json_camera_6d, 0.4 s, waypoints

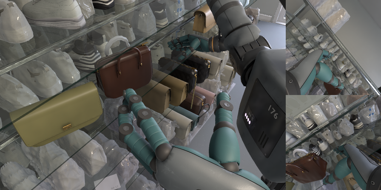R 133 -181 923, -88 46 11, -25 -65 72, 96, tips 15 -12 123, 21 105 124, 4 105 125, -13 106 121, -28 103 103. L 42 7 277, -7 -71 70, 99 0 10, 96, tips 15 12 123, 21 -106 124, 4 -106 125, -13 -107 122, -28 -104 102. Camera 866, -3 -75 -66
{"right": {"position": [0.133, -0.181, 0.923], "rotation": [-0.402, -0.607, -0.686, -0.251, -0.647, 0.720], "gripper": 0.096, "thumb": [0.015, -0.012, 0.123], "index": [0.021, 0.105, 0.124], "middle": [0.004, 0.105, 0.125], "ring": [-0.013, 0.106, 0.121], "little": [-0.028, 0.103, 0.103]}, "left": {"position": [0.042, 0.007, 0.277], "rotation": [0.072, -0.706, -0.704, 0.995, 0.000, 0.101], "gripper": 0.096, "thumb": [0.015, 0.012, 0.123], "index": [0.021, -0.106, 0.124], "middle": [0.004, -0.106, 0.125], "ring": [-0.013, -0.107, 0.122], "little": [-0.028, -0.104, 0.102]}}

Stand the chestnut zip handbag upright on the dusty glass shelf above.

{"right": {"position": [0.135, -0.179, 0.923], "rotation": [-0.429, -0.596, -0.678, -0.242, -0.648, 0.722], "gripper": 0.096, "thumb": [0.016, -0.013, 0.123], "index": [0.021, 0.104, 0.125], "middle": [0.004, 0.106, 0.126], "ring": [-0.013, 0.106, 0.121], "little": [-0.028, 0.105, 0.102]}, "left": {"position": [0.042, 0.007, 0.278], "rotation": [0.072, -0.706, -0.705, 0.995, 0.000, 0.101], "gripper": 0.096, "thumb": [0.015, 0.012, 0.123], "index": [0.021, -0.106, 0.124], "middle": [0.004, -0.106, 0.125], "ring": [-0.013, -0.107, 0.122], "little": [-0.028, -0.104, 0.102]}}
